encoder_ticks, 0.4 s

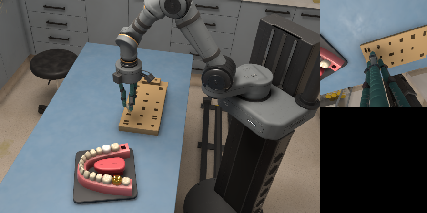R joints 15 40 30 116 -11 40 -47, 401 -311 965, -1 0 -100, -31 -95 0, 27. Torso joints 823. Base. Camera 996 601 1869, -49 -59 -64, -80 60 5
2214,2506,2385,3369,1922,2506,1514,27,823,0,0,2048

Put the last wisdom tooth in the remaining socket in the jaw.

2065,2484,2402,3328,1925,2538,1875,0,823,0,0,2048
